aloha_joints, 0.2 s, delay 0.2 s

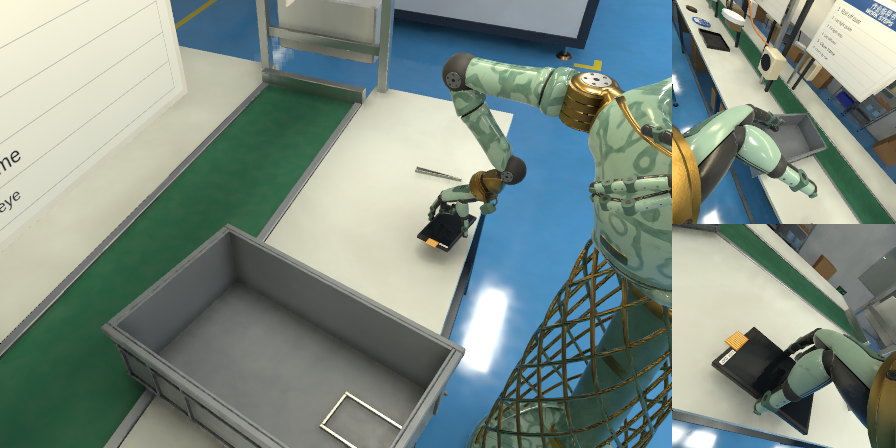R joints 91 60 -1 136 -5 83 6, 197 -335 55, 11 6 -99, 49 -87 0, 50, tips 12 -4 105, 12 79 105, 5 37 53. L joints 151 66 95 128 112 69 -46, 300 79 542, 22 -91 -36, -88 -35 33, 81, tips 13 10 103, 18 -89 104, 3 -89 105. Torso joints 767. Camera 779 413 908, -29 -67 -68, -92 39 0
[2.637, 1.148, 1.651, 2.238, 1.958, 1.196, -0.795, 1.00, 0.013, 0.010, 0.103, 0.018, -0.089, 0.104, 0.003, -0.089, 0.105, 1.584, 1.040, -0.009, 2.373, -0.089, 1.444, 0.099, 0.62, 0.012, -0.004, 0.105, 0.012, 0.079, 0.105, 0.005, 0.037, 0.053, 0.767]

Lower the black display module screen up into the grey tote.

[2.639, 1.149, 1.653, 2.240, 1.961, 1.198, -0.794, 1.00, 0.013, 0.010, 0.103, 0.018, -0.089, 0.104, 0.003, -0.089, 0.105, 1.877, 0.890, 0.109, 2.398, 0.291, 1.320, -0.065, 0.43, 0.013, 0.016, 0.107, 0.014, 0.057, 0.105, 0.005, 0.037, 0.053, 0.767]
